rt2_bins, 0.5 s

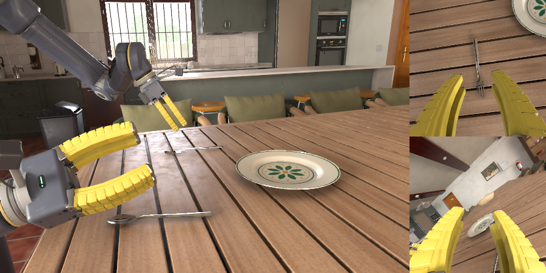R 545 -251 155, 92 31 24, 39 -63 -67, 53. L 565 198 96, 50 10 -86, 19 -98 0, 54. Camera 635 -626 283, 1 96 -27, 100 -2 -4

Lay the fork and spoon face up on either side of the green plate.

0 132 145 118 117 167 112 134 128 128 128 128 128 128 133
